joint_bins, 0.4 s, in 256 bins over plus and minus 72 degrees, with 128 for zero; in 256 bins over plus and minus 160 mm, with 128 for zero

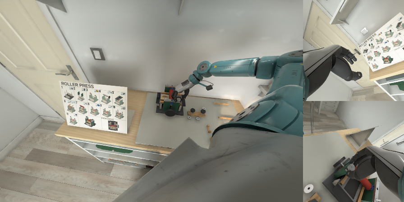R joints 13 94 -36 97 -49 48 104, 353 -452 1037, 0 0 -100, 53 85 0, 24, tips 15 27 125, 24 67 126, 6 66 125. L joints -1 65 9 131 60 -46 14, 450 293 1184, 43 -20 -88, -80 37 -47, 40, tips 15 -19 124, 24 -75 125, 6 -74 125. Torso joints 444. Base. Head -36 47. Camera 95 -48 1500, 55 -40 -73, -59 -81 0

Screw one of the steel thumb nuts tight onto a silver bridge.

128 128 128 128 128 128 128 64 128 128 128 128 128 128 127 129 128 128 128 128 128 128 128 128 106 128 128 128 128 128 128 128 128 128 128 128 128 128 128 128
